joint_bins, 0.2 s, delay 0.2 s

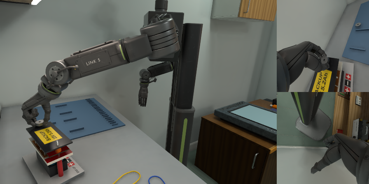R joints -58 10 -3 131 3 -72 -75, 87 -249 804, -5 -60 -80, 10 79 -60, 81, tips 13 -10 103, 18 89 104, 3 90 105, -11 90 102, -24 88 86. L joints 55 82 -75 90 83 -33 5, 502 481 992, 0 -2 -100, -100 7 0, 20, tips 13 -22 104, 20 -56 105, 5 -54 105, -8 -36 47, -18 -35 42. Torso joints 842. Base. Camera 219 1046 1285, -6 -95 -31, -100 5 3

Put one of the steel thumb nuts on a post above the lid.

128 128 128 128 128 128 128 255 128 128 128 128 128 128 128 128 128 128 128 128 128 128 128 127 128 129 121 139 128 115 112 128 132 128 128 124 128 128 123 128 128 128 130 128 129 130 128 128 128 128
